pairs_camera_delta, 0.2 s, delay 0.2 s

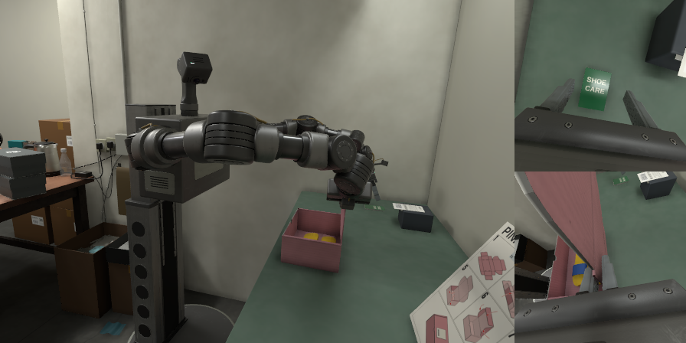R 258 94 895, 16 43 89, 97 9 -22, 8. L 568 112 1449, 37 92 10, -28 21 -94, 84. Base. Camera 493, 3 -97 -23

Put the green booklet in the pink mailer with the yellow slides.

R: position x=+0 y=+1 z=+0 rotation rx=-0.2 ry=+0.0 rz=+0.0 grip=-2 | L: position x=-2 y=+34 z=+13
